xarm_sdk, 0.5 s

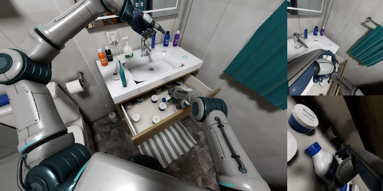R 727 -90 612, 22 -26 -94, 82 57 3, 93, tips 15 -8 122, 22 102 120, 4 103 123, -13 103 120, -28 100 99. L 576 79 1163, -25 -83 -50, -95 10 31, 0, tips 33 -78 95, 29 -111 115, 5 -29 74, -8 -26 68, -19 -28 64. Camera 123 21 1323, 60 17 -79, 27 -96 0
right.set_servo_cartesian([727.4, -89.6, 612.1, 178.0, 20.1, 124.2])
right.set_gripper_position(850)
right.move_thumb(14.9, -8.4, 121.7)
right.move_index(21.7, 102.1, 119.5)
right.move_middle(3.9, 103.4, 122.9)
right.move_ring(-12.8, 103.2, 119.8)
right.move_little(-28.1, 100.1, 99.2)
left.set_servo_cartesian([576.2, 79.4, 1162.5, 148.2, -53.9, -69.5])
left.set_gripper_position(0)
left.move_thumb(32.9, -78.4, 94.7)
left.move_index(28.8, -110.6, 115.1)
left.move_middle(5.4, -29.1, 74.5)
left.move_ring(-8.0, -26.2, 68.4)
left.move_little(-19.0, -28.4, 64.4)

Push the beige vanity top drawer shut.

right.set_servo_cartesian([701.9, -140.8, 705.8, 178.1, 20.0, 124.2])
right.move_thumb(14.7, -8.4, 121.7)
right.move_index(21.7, 102.6, 119.2)
right.move_middle(4.0, 103.6, 122.6)
right.move_ring(-12.9, 103.3, 119.8)
right.move_little(-28.1, 100.1, 99.5)
left.set_servo_cartesian([575.9, 79.2, 1162.7, 148.3, -53.9, -69.6])
left.move_index(28.1, -110.4, 115.2)
left.move_middle(5.5, -28.9, 75.1)
left.move_ring(-8.2, -26.2, 68.4)
left.move_little(-18.4, -28.7, 63.9)
